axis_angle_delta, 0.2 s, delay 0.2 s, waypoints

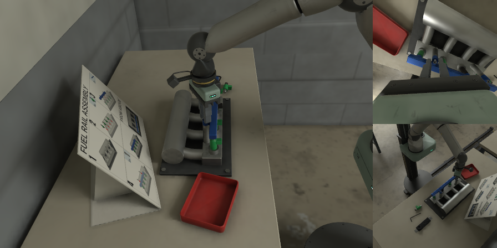R 604 -36 146, 0 0 -100, 47 -88 0, 18. Camera 542 707 729, 12 -77 -63, -99 -10 -8

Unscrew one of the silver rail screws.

position: 0.0 0.0 0.0; rotation: 0.00 -0.02 1.00 6.0; gripper: 0.0
